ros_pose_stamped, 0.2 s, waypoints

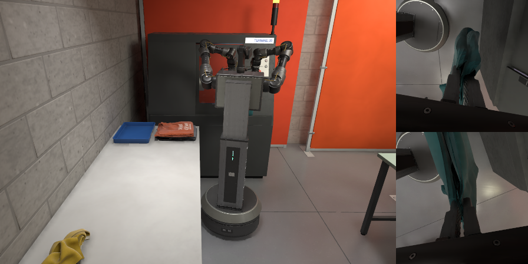R 412 -105 396, 0 0 -100, 100 0 0, 7. L 411 104 396, 0 0 -100, 100 0 0, 8. Base. Camera -2029 -126 934, 90 20 -39, 22 -98 1
right_pose: {position: {x: 0.4119, y: -0.1051, z: 0.3963}, orientation: {x: -0.708, y: -0.706, z: 0.000, w: 0.003}}
right_gripper: {position: 0.0067}
left_pose: {position: {x: 0.4111, y: 0.1041, z: 0.3956}, orientation: {x: 0.708, y: 0.707, z: -0.001, w: 0.000}}
left_gripper: {position: 0.0082}
base: {forward: 0.0000, left: 0.0000, turn_left: 0.000}

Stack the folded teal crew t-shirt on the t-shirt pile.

right_pose: {position: {x: 0.4111, y: -0.1048, z: 0.3969}, orientation: {x: -0.708, y: -0.706, z: 0.000, w: 0.002}}
right_gripper: {position: 0.0060}
left_pose: {position: {x: 0.4103, y: 0.1045, z: 0.3961}, orientation: {x: 0.709, y: 0.706, z: 0.000, w: 0.001}}
left_gripper: {position: 0.0050}
base: {forward: 0.0010, left: 0.0000, turn_left: 0.023}
